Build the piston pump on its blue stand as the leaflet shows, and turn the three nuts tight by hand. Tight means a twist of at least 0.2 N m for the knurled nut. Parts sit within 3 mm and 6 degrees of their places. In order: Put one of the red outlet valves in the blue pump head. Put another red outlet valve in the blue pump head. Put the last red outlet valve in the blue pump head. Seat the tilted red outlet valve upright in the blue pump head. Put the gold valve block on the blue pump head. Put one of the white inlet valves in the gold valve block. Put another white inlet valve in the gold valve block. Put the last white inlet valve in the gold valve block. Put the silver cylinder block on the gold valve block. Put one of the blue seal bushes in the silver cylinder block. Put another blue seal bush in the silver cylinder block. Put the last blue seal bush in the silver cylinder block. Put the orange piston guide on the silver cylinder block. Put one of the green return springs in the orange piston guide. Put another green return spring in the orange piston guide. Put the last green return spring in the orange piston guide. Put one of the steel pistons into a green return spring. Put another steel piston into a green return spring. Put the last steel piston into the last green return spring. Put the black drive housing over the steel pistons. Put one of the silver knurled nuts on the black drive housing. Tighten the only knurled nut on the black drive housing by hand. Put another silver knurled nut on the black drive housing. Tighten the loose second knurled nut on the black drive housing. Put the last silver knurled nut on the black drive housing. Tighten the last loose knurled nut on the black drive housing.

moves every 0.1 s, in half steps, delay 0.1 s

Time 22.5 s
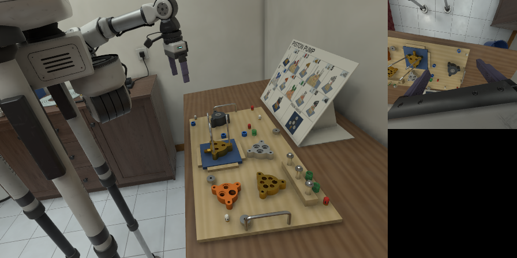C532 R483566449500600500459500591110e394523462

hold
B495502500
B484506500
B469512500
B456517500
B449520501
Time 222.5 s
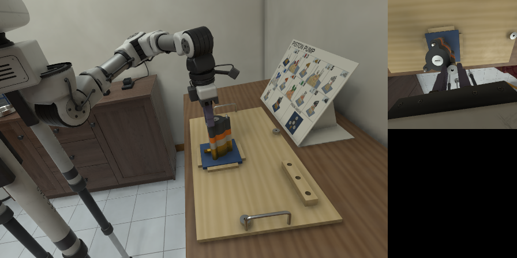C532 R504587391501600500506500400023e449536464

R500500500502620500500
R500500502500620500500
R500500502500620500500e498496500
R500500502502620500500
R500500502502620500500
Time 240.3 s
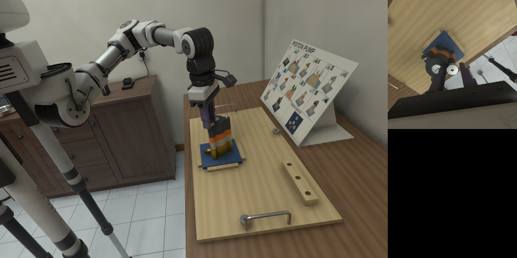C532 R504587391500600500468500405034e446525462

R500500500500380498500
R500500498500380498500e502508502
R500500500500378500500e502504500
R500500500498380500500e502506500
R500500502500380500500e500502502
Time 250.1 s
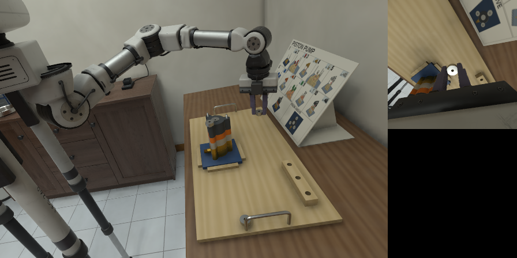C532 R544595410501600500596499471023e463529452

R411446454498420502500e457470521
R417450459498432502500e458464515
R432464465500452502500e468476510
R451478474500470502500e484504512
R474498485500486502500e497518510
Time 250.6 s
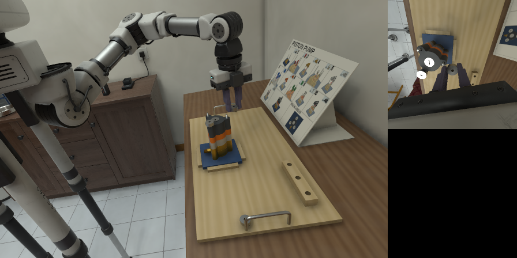C532 R523582399501600501594499535023e451520457

R493510495
R500510500
hold
hold
R495506509498500500500
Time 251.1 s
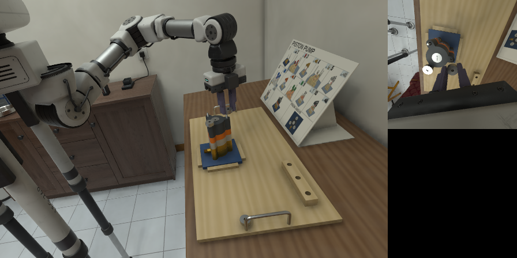C532 R519582398500600501591500541023e451523458

R490510519
R492514517498500498500
R497514506
R500516500
R500514500
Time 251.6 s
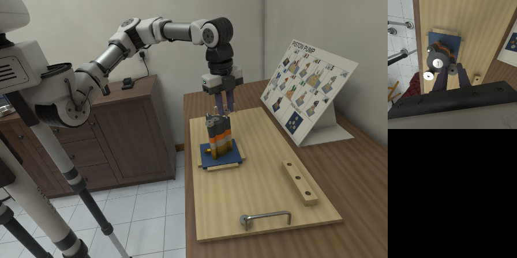C532 R518585400501600500591499541023e448524460

hold
R500502500
hold
hold
R500502498500528500500
R500502498502560500500
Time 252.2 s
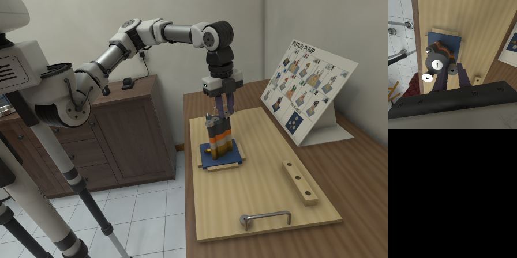C532 R518587400501600500592499540023e448525460

R500502498500592500500
R500502498500610500500
R498502498500620500500
R498502498500622500500
R498502498500622500500e509538505
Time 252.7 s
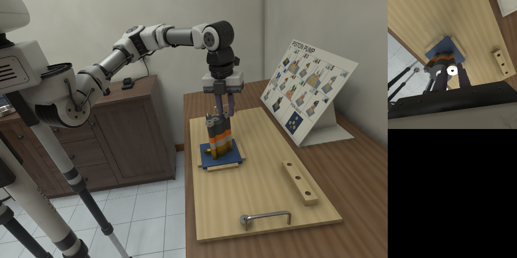C532 R518587400501600500589499454023e450530462

R498502498500622500500
R498502498500622500500
R496502498500622500500
R496502499500622500500
R496502499500622500500
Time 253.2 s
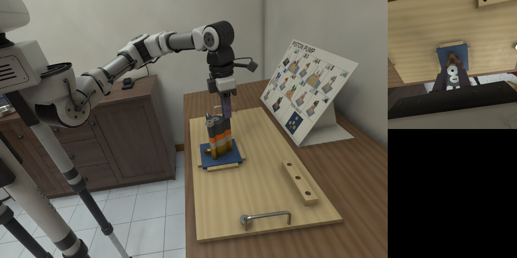C532 R518587400501600500501500400023e452538463

R496502499502622500500
R496502499502622500500
R498502502502622502500
R498502502502622502500e500492498
R498502502502622500500
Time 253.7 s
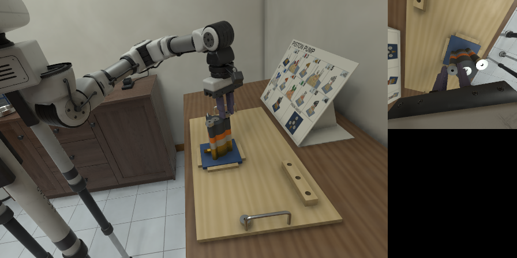C532 R518587400501600500412500453023e453543463

R498502502500622500500
R498502502502622500500
R500502502502622500500e500496500
R500502502502622500500e496486501
R500502502500622500500
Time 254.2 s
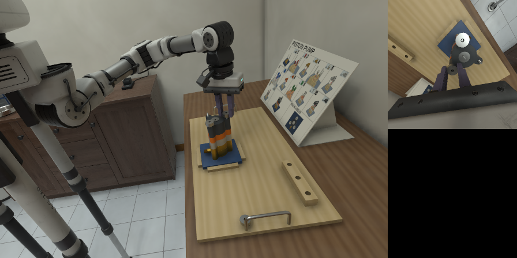C532 R518587400500600500417500556023e453543463

R500502502502620500500
R500502502502620500500
R500502500500620500500e498490500
R500502500500618500511e496480499
R500502500502598500500
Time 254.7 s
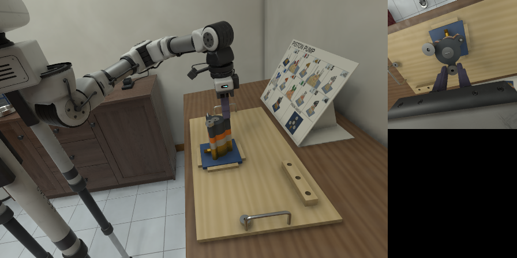C532 R518587400500600500511500599023e453543463

R500502500502570500500
R500502500500538500500
hold
hold
R500500500500500500500
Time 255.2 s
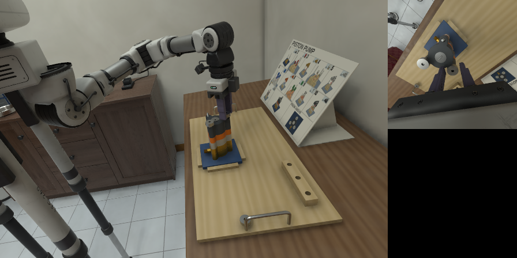C532 R518587400500600500552500585034e453543463

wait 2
R502498500500470500500
R502496500500438500500
R502498500500410500500
R500500500500390500500
R500500500500380500500
